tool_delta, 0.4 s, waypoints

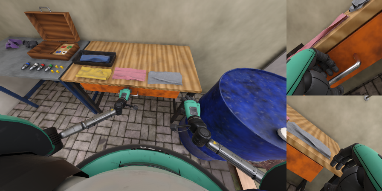R 231 505 274, 7 82 57, 8 -57 82, 37, tips 15 21 124, 21 73 125, 4 73 125, -13 73 122, -28 76 109. L -115 642 441, 6 87 49, -11 49 -86, 30, tips 15 -25 124, 21 -69 125, 4 -70 125, -13 -70 121, -28 -72 109. Base. Head 7 53. Camera 1364, -1 83 56, 100 1 0

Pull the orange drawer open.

R500500500500500500501t500500500i500500500m500500500r500500500l500499500 L500500505500500500501t500500500i500500500m500500500r500500500l500500500
